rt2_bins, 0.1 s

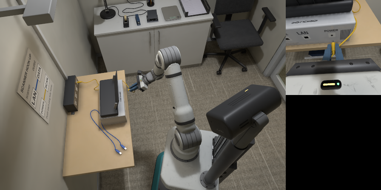R 461 -356 56, 78 27 -57, 33 -94 1, 11. Base. Camera 125 447 1246, 17 -53 -83, -98 -21 -7

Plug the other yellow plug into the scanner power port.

0 129 129 128 128 128 128 255 128 128 128
